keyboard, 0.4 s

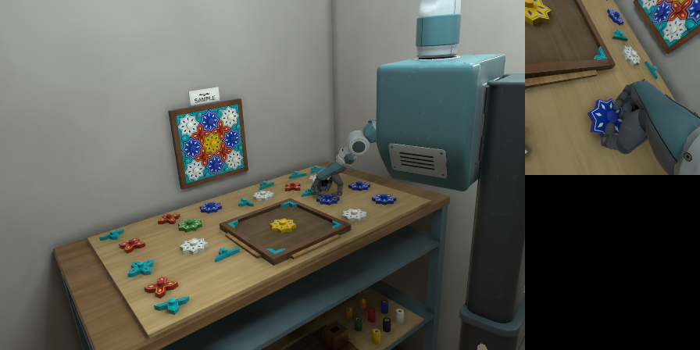R 190 554 1310, 0 100 -1, -95 1 31, 14, tips 17 27 106, 17 68 107, 6 43 74, -10 40 66, -21 39 60. Base. Camera 580, -3 33 94, 100 8 0

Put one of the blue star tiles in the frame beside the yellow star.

> f5 x5 thumb 0 3 -1 index 0 -3 -1 middle 0 -1 -2 ring 0 0 -2 little 0 1 -2
